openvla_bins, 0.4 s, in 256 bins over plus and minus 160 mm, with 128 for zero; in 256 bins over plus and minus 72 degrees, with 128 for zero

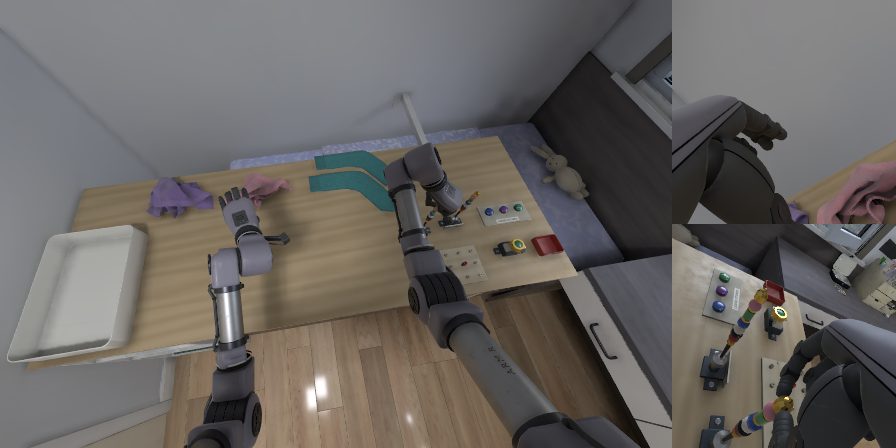R 315 -52 773, 0 43 90, 96 27 -12, 4, tips 14 32 109, 22 57 110, 5 45 63, -12 43 55, -28 40 51. L -262 -41 745, -30 -9 95, 31 93 18, 96, tips 15 12 123, 26 -105 124, 5 -106 125, -16 -106 122, -40 -102 103. Base. Camera 1673, 0 -43 -90

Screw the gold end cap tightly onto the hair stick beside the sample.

129 127 129 128 101 71 26 128 124 128 128 131 128 128 128 128 128 128 128 128 128 128 128 128 128 128 128 128 255 128 128 128 128 128 128 128 128 128 128 128 128 128 128 128 128 128 128
